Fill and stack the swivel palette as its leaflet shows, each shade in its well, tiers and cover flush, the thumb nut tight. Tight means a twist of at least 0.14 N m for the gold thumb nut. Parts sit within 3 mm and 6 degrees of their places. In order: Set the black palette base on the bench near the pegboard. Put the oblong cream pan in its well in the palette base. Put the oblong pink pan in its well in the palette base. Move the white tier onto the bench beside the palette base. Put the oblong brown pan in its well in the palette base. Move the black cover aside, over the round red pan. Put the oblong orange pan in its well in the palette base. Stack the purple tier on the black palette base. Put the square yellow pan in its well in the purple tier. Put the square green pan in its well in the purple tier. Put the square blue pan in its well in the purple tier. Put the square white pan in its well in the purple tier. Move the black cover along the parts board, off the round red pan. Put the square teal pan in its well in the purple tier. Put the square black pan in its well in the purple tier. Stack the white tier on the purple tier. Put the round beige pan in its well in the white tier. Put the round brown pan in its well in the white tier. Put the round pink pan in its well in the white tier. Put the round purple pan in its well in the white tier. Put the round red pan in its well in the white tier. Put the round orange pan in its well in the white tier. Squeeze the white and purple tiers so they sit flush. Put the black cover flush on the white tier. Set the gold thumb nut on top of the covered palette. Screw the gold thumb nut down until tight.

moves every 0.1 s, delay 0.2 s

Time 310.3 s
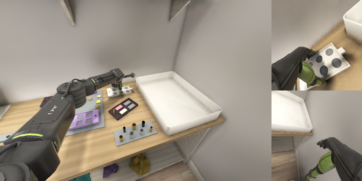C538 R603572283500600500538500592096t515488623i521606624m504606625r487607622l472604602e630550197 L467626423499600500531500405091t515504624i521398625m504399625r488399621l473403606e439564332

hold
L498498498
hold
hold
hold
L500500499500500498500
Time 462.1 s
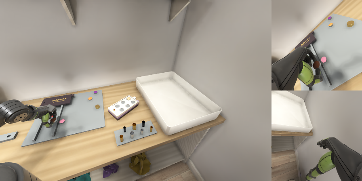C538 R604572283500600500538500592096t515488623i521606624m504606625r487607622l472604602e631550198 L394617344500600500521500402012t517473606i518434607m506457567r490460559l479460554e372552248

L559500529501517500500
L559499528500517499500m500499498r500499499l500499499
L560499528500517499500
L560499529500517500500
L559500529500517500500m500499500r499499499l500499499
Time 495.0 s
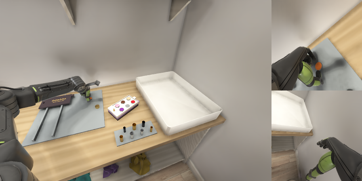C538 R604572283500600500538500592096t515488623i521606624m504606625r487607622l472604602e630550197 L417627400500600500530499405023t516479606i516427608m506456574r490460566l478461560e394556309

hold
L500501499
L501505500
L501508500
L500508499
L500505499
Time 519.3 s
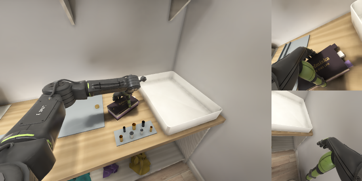C538 R603572283500600500538500592096t515488623i521606624m504606625r487607622l472604602e630549197 L481617380503600500572498431091t515506625i521400626m504400625r487400621l472403606e428562331

L500499500501500499500t500465502i500520503m500508501
L500499500502500499500
L499498500502500499500
hold
hold
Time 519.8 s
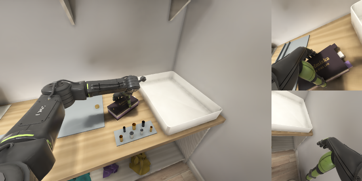C538 R603572283500600500538500592096t515488623i521606624m504606625r487607622l472604602e630549197 L481617380504600502572498431091t515506625i521400626m504400626r487400621l472403606e428562330

hold
L500501499
L499503499500501501500
L499502499
L499500499500500501500
hold
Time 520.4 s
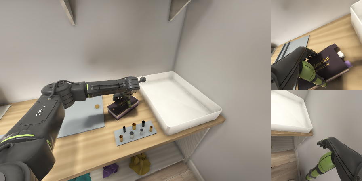C538 R603572283500600500538500592096t515488623i521606624m504606625r487607622l472604602e630549197 L481618380504600502572499430091t515506625i521400626m504400626r487400621l472403606e428563330

hold
Lt500483503i499510502m500504500r500504501
Lt499500500i500501500m499500500r499500500
Lt500502499i500498499m500498500r500498500l500498499
Lt500503499i500496499m500495500r500496500l500497498
L499495499i500496499l500496498e501495501
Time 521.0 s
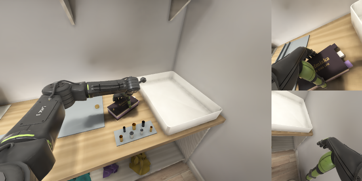C538 R603572283500600500538500592096t515488623i521606624m504606625r487607622l472604602e630549197 L481618380503600502572499430094t515509624i521399626m503399626r487400622l472403606e428563330

L499491499r500497500
L499487500t500502500i500499500m500498500r500496500l500496498
L500485500i500498499m500498499l500497498
L500489499t500502499
hold
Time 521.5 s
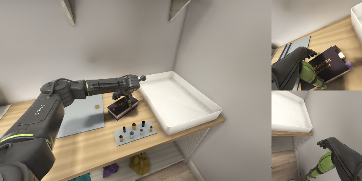C538 R603572283500600500538500592096t515488623i521606624m504606625r487607622l472604602e630549197 L481614380503600503572499431096t515512623i521396625m504394626r487393622l472397603e428561330

Li500499500
Ll500499500
hold
Lr500502500
Li501500500m501500500r500521501l500508504
Li502500500m502500500r501553487l503537506
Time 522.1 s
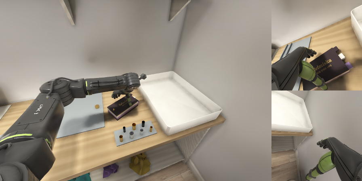C538 R603572283500600500538500592096t515488623i521606624m504606625r487607622l472604602e630549197 L481613380503600502572499430096t515513622i521394624m504393625r487392622l472395602e428560331

Lt500499500i503500500r503564457l507562486
Lt500499501i502500500r503544447l507556458
Lr502516458l505529457
Lm501501500l501505470
Ll500500492
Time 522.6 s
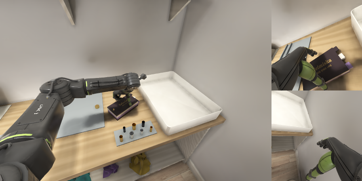C538 R603572283500600500538500592096t515488623i521606624m504606625r487607622l472604602e630549197 L481613380503600502572499430096t515512623i524396625m505393625r490460576l480461579e428560331

L499498500t500494501i500505500m501507500r500500498l500500495
L496491500t500485501i500511500m500513500
L490484500500501500500t500485501i500510500m500513500
L477485499500508500500t500488500m500513500
L465491499500515500500t500488500i500508499m500513500
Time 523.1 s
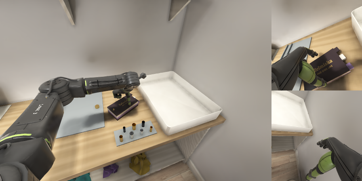C538 R603572283500600500538500592096t515488623i521606624m504606625r487607622l472604602e630549197 L480610380503600502572499430083t515502625i523405627m506403625r490460566l478461560e427559330

L460495499500521501500t500487500i500511500m500512501
L462498499500524501500t500487500i500511500m500512500
L463500500500526501500t500496500i500512500m500506500
L464499500499526500500t500498500i500505500m500505500
L464499499499525500500t500498500i500505500m500504500
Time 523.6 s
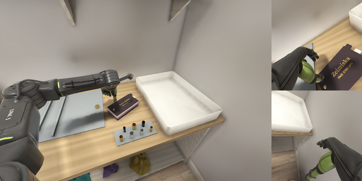C538 R604572283500600500538500592096t515488623i521606624m504606625r487607622l472604602e630549197 L462607380502600502545500410048t515484624i523419626m506421625r490460566l478461560e408557321

L464499499500525501500m500503500
L465501499500526501500t500497500i500503500
L466505499500526501500t501487498i500508499m500507499r500499498l501499498
L470515500500522500500t500495499i500503499m500503499r500499500l501500500
L476524500500517500500t500501500i500499500m500499500
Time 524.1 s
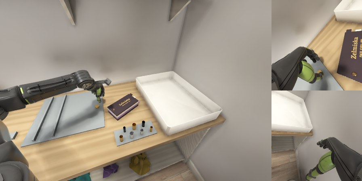C538 R604572283500600500538500592096t515488623i521606624m504606625r487607622l472604602e630549197 L444608380501600500498500400040t515481624i523426626m506426625r490460566l478461560e389555304

L487526499500510500500l500500501
L495522499r500500501
L500512500
Lt500501500
hold
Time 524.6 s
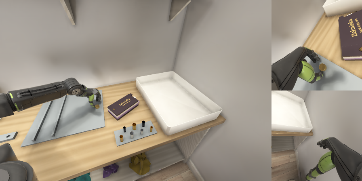C538 R604572283500600500538500592096t515488623i521606624m504606625r487607622l472604602e630550197 L435619380500600499477500403038t515480624i523426625m506426625r490460566l479461560e384555297

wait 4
L501499499
hold
hold
L500499500
hold
L501503499
L501506498501500501500
L501509498
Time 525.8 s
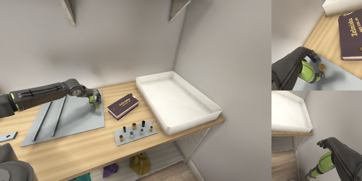C538 R604572283500600500538500592096t515488623i521606624m504606625r487607622l472604602e630549197 L435620380500600500477500403039t515480624i523426625m506426625r490460566l479461560e384555298

L501510498
L500508499
L500505500
hold
hold
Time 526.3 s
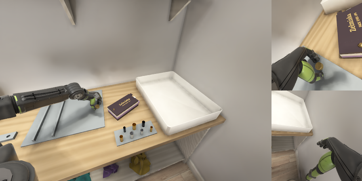C538 R604572283500600500538500592096t515488623i521606624m504606625r487607622l472604602e630549197 L436624380499600500477500403039t515480624i523426625m506426625r490460566l479461560e385556298

hold
Lt500495500i500505500m500505500
hold
Li500505500
Lt500496500i500505500m500505500
Lt500497500i500505500
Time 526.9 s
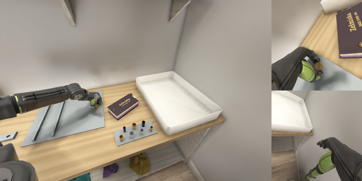C538 R604572283500600500538500592096t515488623i521606624m504606625r487607622l472604602e630549197 L436625380500600500477500403031t515476624i523431625m506430625r490460566l479461560e385556298

Lt500497500i500505500m500505500
Lt500496500i500505500m500505500
Lt500501500i500500499m500505500
Lt500496499i500502499m500501499
Lt501489497i499505498m500503498r500500498l500500498
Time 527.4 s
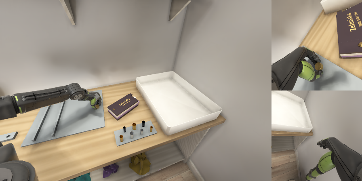C538 R604572283500600500538500592096t515488623i521606624m504606625r487607622l472604602e630549197 L436625380500600500477500403023t515474625i524436626m506436626r490460566l479461560e385556298

Lt501483495i499508498m500505497r500500497l501500497
Lt501487497i499506499m500504498
L500494499i499507498m500505498r500500497l501499497
L500485499r500500497
L501476500500505500500l500500498
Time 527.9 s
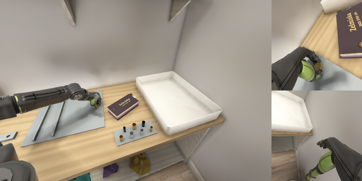C538 R604572283500600500538500592096t515488623i521606624m504606625r487607622l472604602e630549197 L436625380499600500477500403021t515472624i524436625m507436625r490460563l479461557e385556298

L502469500500513500500t502488497m499506498r500500497l500500498
L505468498500520500500t502487497l500500498
L510471497500523500500r500499497l500499498
L517477495500525499500t502486496i499507498l500499498
L522484494499525499500r500499498l500499498
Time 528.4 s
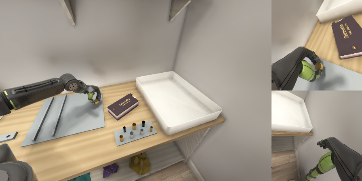C538 R604572283500600500538500592096t515488623i521606624m504606625r487607622l472604602e630549197 L437611379499600501457500410021t515472624i524437625m506436625r490460559l479460554e383554296

L525491493499525500500i499508498e507498512
L527495492500526500500t502485496m500506498r499499499l500499499e508498515
L528497492500526500500i498509498
L527500492500525500500i498509497r499499499
L529501492500523500500t502485496r500499499
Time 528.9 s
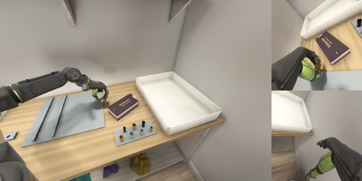C538 R604572283500600500538500592096t515488623i521606624m504606625r487607622l472604602e630549197 L450606376500600500421500439020t515472624i524436625m506436625r490458557l478458551e386553301

L531504491500521500500
L526508492500516500500
L515513495
L506512497
L501506498
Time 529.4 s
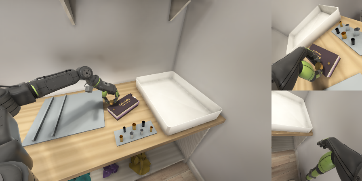C538 R604572283500600500538500592096t515488623i521606624m504606625r487607622l472604602e630549197 L463608372500600500405500470020t515472624i524437625m506436625r490458556l478458551e393555309

L500500499500500499500
hold
hold
L501499495
L503500491
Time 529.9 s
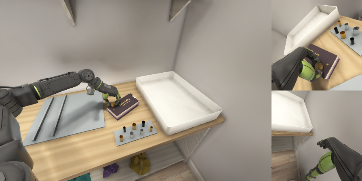C538 R604572283500600500538500592096t515488623i521606624m504606625r487607622l472604602e630549197 L465611372500600500404500471020t515472624i524437625m506436625r490457556l478458551e394556310

L503500489
L503500488
L503501488
L502502490
L501503495
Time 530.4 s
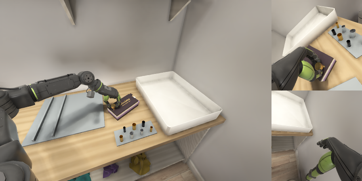C538 R604572283500600500538500592096t515488623i521606624m504606625r487607622l472604602e630549197 L466612367500600500404500471020t515472624i524437625m506436625r490457556l478458551e392556308

L501504498
hold
hold
hold
L500499499500502501500
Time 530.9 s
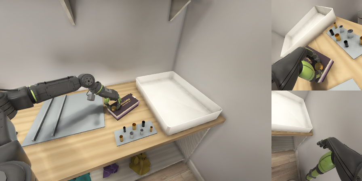C538 R604572283500600500538500592096t515488623i521606624m504606625r487607622l472604602e630549197 L467613365500600500404500471020t515472624i524437625m506436625r490457556l478458551e392557307

L499500499500515501500
L499500500500530500500
L500500499499539500500
L500500499499542500500
L499501499499542500500
L499501499500542500500
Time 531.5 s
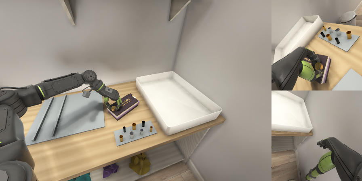C538 R604572283500600500538500592096t515488623i521606624m504606625r487607622l472604602e630550197 L467614365499600500400499507020t516472624i524436625m506436625r490457556l478458551e397559313

L499500499500543500500
L499500499500540500500
L499500499500525500500
hold
L499500499500502501500
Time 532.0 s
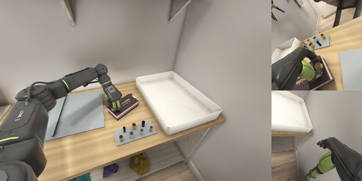C538 R604572283500600500538500592096t515488623i521606624m504606625r487607622l472604602e630549197 L467614365500600500429500570020t515472624i524437625m506436625r490457556l478458551e414562324

hold
hold
L499500499500498500500t501488497i499508498m500504498
L499500499500494500500t500496499i500503499m500502499
L499499499501478500500t500501500i500499500m500499500e481497491
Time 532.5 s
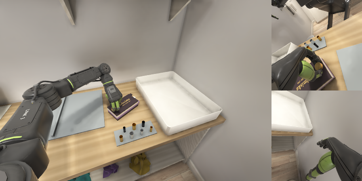C538 R603572283500600500538500592096t515488623i521606624m504606625r487607622l472604602e630549197 L467614365500600499440500580020t516472624i524437625m506437625r490457556l478458551e416562326

L499497499501460501500t501503500i500497500m500497500
L498497499500450500500t501505500i500494500m500495500
L499497500500448499500t501505500i499493500m500494500r500500503l501502502
L499497500501448499500t500503500i500495500r500501504l500501503
L500497499501449500500i500498500r500502507l501502506e469487472
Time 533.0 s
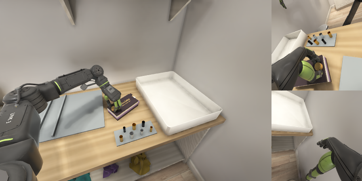C538 R603572283500600500538500592096t515488623i521606624m504606625r487607622l472604602e630549197 L466614365499600500413499550025t515474624i524434625m506434625r490457556l478458551e404561318

L501498499501453500500r500501504
L501497499501458499500r500500504l500500503
L501498499501462499500r500500502l500500502
L500498499501463500500r500500502l500500502
L501499499500463500500r500500502
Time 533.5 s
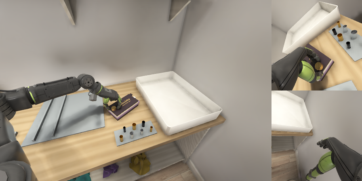C538 R604572283500600500538500592096t515488623i521606624m504606625r487607622l472604602e630550197 L467613365499600499407499462034t515478624i524429625m506429625r490459562l479460557e390556306

L501499500500461500500r500500502
L501499500501458500500r500501501
L501498501501455500500
L500499501501452501500
L500500500500449501500
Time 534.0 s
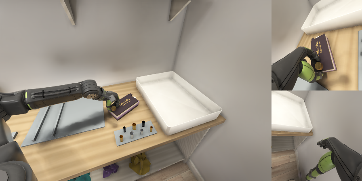C538 R604572283500600500538500592096t515488623i521606624m504606625r487607622l472604602e630550197 L467613365500600500461500408034t515478624i524429625m506429625r490459566l478460559e390557306

L501501500500448501500
L500501500500454501500
L500500500500473501500
hold
hold
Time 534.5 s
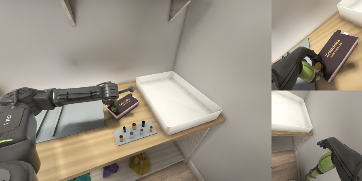C538 R604572283500600500538500592096t515488623i521606624m504606625r487607622l472604602e630549197 L467614365501600501547500412034t515478624i524429625m506429625r490460566l479460559e405563319

hold
hold
hold
L499500499
hold
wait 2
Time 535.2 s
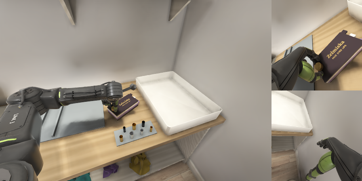C538 R604572283500600500538500592096t515488623i521606624m504606625r487607622l472604602e630549197 L467614365500600500553500415034t515478624i524429625m506429625r490460566l479460559e407563320

Lt500496500i500504500m501504500
hold
Lt500496500i500504500m500504500
Lt499496500i500504500m500504500
Li500504500m500504500
Lt500496500i500504500m500504500
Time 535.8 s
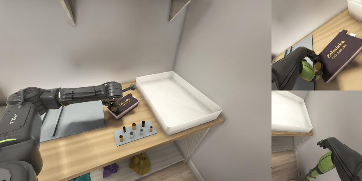C538 R604572283500600500538500592096t515488623i521606624m504606625r487607622l472604602e630550197 L467614365500600500553500415026t516474624i524433625m506433625r490460566l479460559e407563320

Lt500499500i499500500m499500500
Lt501493498i499503499m500502499r500500499
Lt501487496i499506498m500505497r500500497l500500498
Lt501483495i499508498m500508497l501500497
L500499499500504500500i499508498r500500497
L500499500500518500500i499508498r500500497l501499498e485493491
L499499500500533500500l500500498
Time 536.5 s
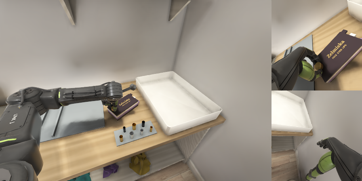C538 R604572283500600500538500592096t515488623i521606624m504606625r487607622l472604602e630549197 L467614365500600500553500415021t515471624i524435625m506436625r490460563l479460557e407563320

L499499499500545499500r500500497l500500498
L499500499500550499500l500500498
L500500499500549499500r500499497l500499498
L500500499499546500500
L500500499499543499500i498508498r500499498l500499498
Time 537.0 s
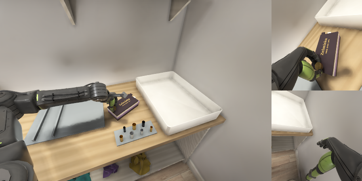C538 R604572283500600500538500592096t515488623i521606624m504606625r487607622l472604602e630549197 L467614365500600500485500401020t515471624i524436625m506436625r490460559l479460554e395559310

L500500499500541499500
L500500499500539499500
L500500499500538499500r499499499l500499499
L500499499500538499500e507499509
L500500499500540500500
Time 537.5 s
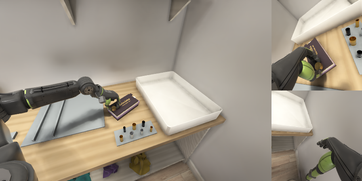C538 R604572283500600500538500592096t515488623i521606624m504606625r487607622l472604602e630549197 L467614365500600500421500439020t515471624i524435625m506436625r490459557l478459552e389557304

L500500499500544500500r500498499
L500500499499548500500
L500500499499551500500
L500499499500553500500
L500499499500554500500e543504530
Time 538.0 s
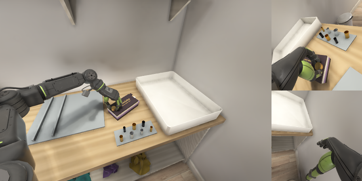C538 R604572283500600500538500592096t515488623i521606624m504606625r487607622l472604602e630549197 L467614365500600500401500514020t515471624i524436625m506436625r490457556l478458551e397559312

L500499498500551500500
L500499498500532500500
L500499499500512501500
hold
hold
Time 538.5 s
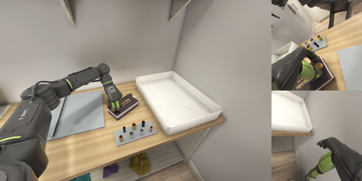C538 R603572283500600500538500592096t515488623i521606624m504606625r487607622l472604602e630549197 L467614365501600499439501579020t515471624i523436625m506437624r490457556l478458551e415562325

L499499499500499500500t500488497i499506498m500504499
L499499499500495500500t500496499i500502499m500501499
L499498499501477501500t500501500i500499500m500499500
L499497499501459501500t500503500i500497500m500497500e465496480
L498497499501450500500t501505500i500495500m500495500
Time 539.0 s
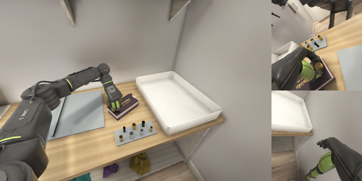C538 R603572283500600500538500592096t515488623i521606624m504606625r487607622l472604602e630549197 L467614365500600499434500575021t515472624i524436625m506436625r490457556l478458551e415562325

L498497499501448500500t501505500i500494500m500494500r500502504l501502503
L499497500501448499500t500503500i500496500l500501503
L500498500501449499500r500502507l500501504
L500498499501454499500r500500504l500501502
L500498499501459500500r500500503l501503504
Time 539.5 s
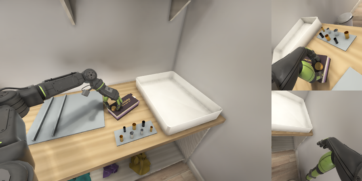C538 R604571283500600500538500592096t515488623i521606624m504606625r487607622l472604602e630549197 L466613365499600500400499504033t515478624i524429625m506429625r490459559l478459553e397559312

L501498499501461500500r500500502l501501504
L501499499501462500500r500500502e494495493
L500499499501462500500r500500502l500500502
L500499499501460500500r500500502l500500501
L501499500501456500500
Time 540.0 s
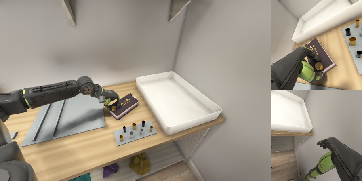C538 R604572283500600500538500592096t515488623i521606624m504606625r487607622l472604602e630550197 L466613365499600500431499428034t515478624i524429625m506429625r490459564l479461559e389557304

L501498501501452500500r500501501
L501499501501450500500
L500501500501449501500
L500501500500448501500e539511532
L500501500500458501500
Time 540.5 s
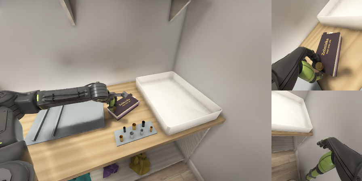C538 R604572283500600500538500592096t515488623i521606624m504606625r487607622l472604602e630550197 L467613365500600501507501400034t515478624i524429625m506429625r490460566l478461559e395560311

L500500499500478501500
hold
hold
hold
Lt500496500i500505500m501504500
